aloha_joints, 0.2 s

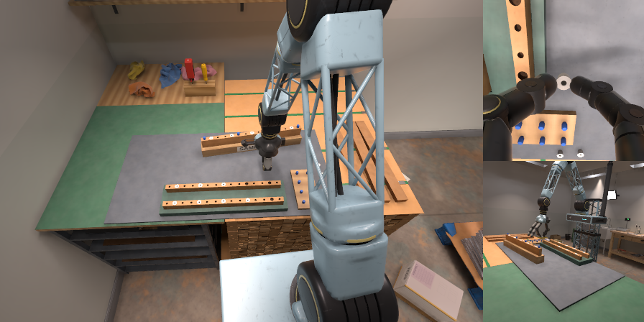R joints -5 35 -2 123 3 22 5, 599 30 134, 1 0 -100, 100 -7 1, 13, tips 0 -19 176, 30 111 168, 0 17 178, -30 110 168. Torso joints 727. Camera 14 195 939, 60 -7 -80, -11 -99 0
[-0.079, 0.610, -0.029, 2.140, 0.049, 0.386, 0.079, 0.09, 0.000, -0.019, 0.176, 0.030, 0.111, 0.168, 0.000, 0.017, 0.178, -0.030, 0.110, 0.168, 0.727]

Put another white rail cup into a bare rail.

[-0.168, 0.610, -0.031, 2.197, 0.066, 0.332, 0.148, 0.00, 0.000, -0.016, 0.174, 0.030, 0.111, 0.168, 0.000, 0.012, 0.177, -0.030, 0.110, 0.167, 0.727]
